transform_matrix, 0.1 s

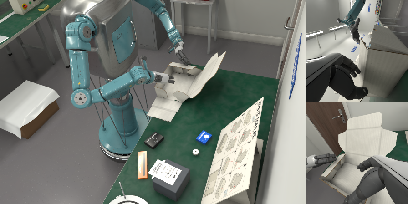R 380 -85 934, -34 73 -59, 94 20 -28, 96, tips 15 -12 123, 21 104 125, 4 106 125. L 449 125 885, 75 -34 -57, -6 82 -57, 40, tips 15 -19 124, 21 -75 126, 4 -74 125. Base. Camera 907 -1127 1880, -36 62 -69, 91 41 -10
right matrix: 0.086 0.937 -0.339 0.380 0.653 0.204 0.729 -0.085 0.753 -0.284 -0.594 0.934; gripper: 0.096; thumb: 0.015 -0.012 0.123; index: 0.021 0.104 0.125; middle: 0.004 0.106 0.125
left matrix: -0.662 -0.055 0.748 0.449 -0.458 0.819 -0.345 0.125 -0.594 -0.571 -0.567 0.885; gripper: 0.040; thumb: 0.015 -0.019 0.124; index: 0.021 -0.075 0.126; middle: 0.004 -0.074 0.125
base: 0.000 0.000 0.000

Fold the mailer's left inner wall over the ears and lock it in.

right matrix: 0.115 0.957 -0.266 0.395 0.523 0.170 0.836 -0.093 0.845 -0.235 -0.481 0.932; thumb: 0.015 -0.013 0.123; index: 0.021 0.106 0.125
left matrix: -0.663 -0.058 0.747 0.449 -0.457 0.821 -0.342 0.125 -0.593 -0.568 -0.571 0.883; gripper: 0.038; thumb: 0.015 -0.020 0.124; index: 0.021 -0.071 0.125
